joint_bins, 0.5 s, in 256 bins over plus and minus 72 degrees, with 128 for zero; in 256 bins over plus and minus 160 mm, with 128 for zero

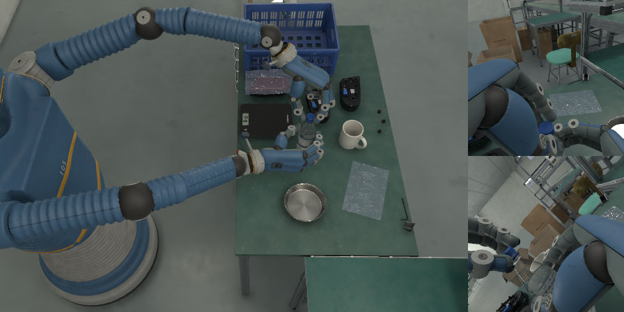R joints 96 -8 39 53 -2 35 46, 1006 186 857, 53 83 -19, 84 -54 1, 52, tips 27 36 197, 37 114 200, 8 114 199, -22 113 193. L joints 107 20 61 39 -44 -42 8, 1009 194 960, 5 -41 -91, -99 9 -10, 26, tips 26 -46 198, 42 -97 200, 11 -99 199, -19 -64 106. Torso joints 92. Camera 796 -665 2124, -4 51 -86, 100 2 -4

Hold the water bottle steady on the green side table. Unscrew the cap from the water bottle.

128 128 128 128 128 128 128 63 128 128 128 128 128 128 128 128 128 128 128 128 151 119 84 159 106 153 211 12 129 117 126 127 132 126 127 131 126 128 128 124 128
